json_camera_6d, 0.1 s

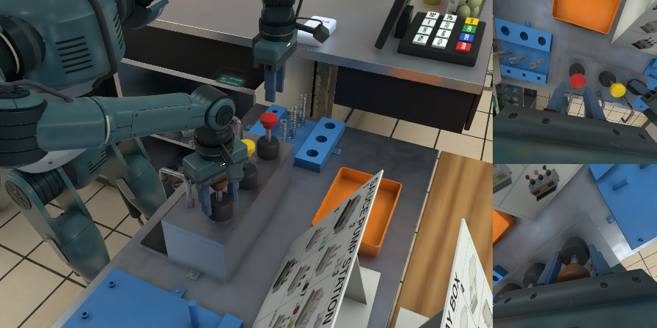R -51 71 867, 3 78 63, -78 41 -47, 50. L 58 -152 945, 0 77 63, -43 57 -70, 34. Base. Camera 1567, -1 -77 -63
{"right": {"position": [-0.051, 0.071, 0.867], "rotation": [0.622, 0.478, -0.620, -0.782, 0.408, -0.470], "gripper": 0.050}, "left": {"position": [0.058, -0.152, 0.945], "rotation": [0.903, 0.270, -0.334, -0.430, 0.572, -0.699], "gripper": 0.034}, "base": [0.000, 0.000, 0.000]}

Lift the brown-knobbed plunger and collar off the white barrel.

{"right": {"position": [-0.053, 0.068, 0.867], "rotation": [0.910, 0.245, -0.335, -0.415, 0.572, -0.708], "gripper": 0.042}, "left": {"position": [0.058, -0.152, 0.945], "rotation": [0.903, 0.270, -0.335, -0.430, 0.572, -0.699], "gripper": 0.034}, "base": [0.000, 0.000, 0.000]}
